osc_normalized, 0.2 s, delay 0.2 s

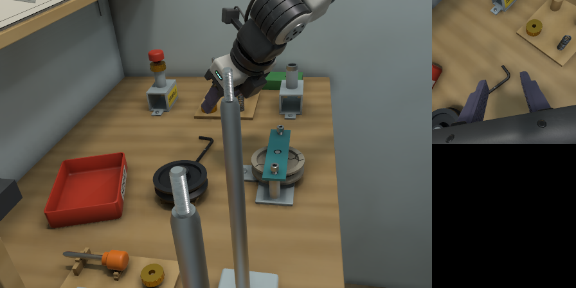R 871 87 103, 62 -10 -78, -19 -98 -3, 47. Base. Camera 458 613 421, 54 -66 -52, -80 -59 -8

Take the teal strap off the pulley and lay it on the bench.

[-0.136, 0.031, 0.001, -0.010, 0.024, -0.225, 0.15, 0.000, 0.000, 0.000]
